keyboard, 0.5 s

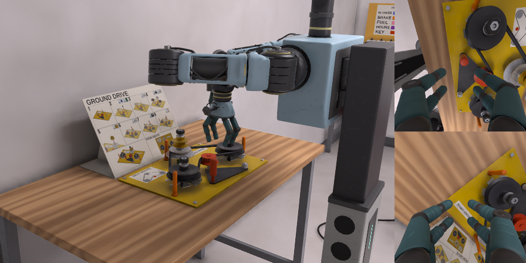R 97 441 1665, 0 100 0, 29 0 -96, 25, tips 19 -21 131, 19 21 131, -19 21 131, -19 -21 131. L 86 441 1316, 0 100 0, -76 0 65, 49, tips 19 33 131, 19 -32 131, -19 -33 131, -19 33 131. Base. Camera 608, 1 30 95, 100 -2 0

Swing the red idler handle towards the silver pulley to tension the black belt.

esc
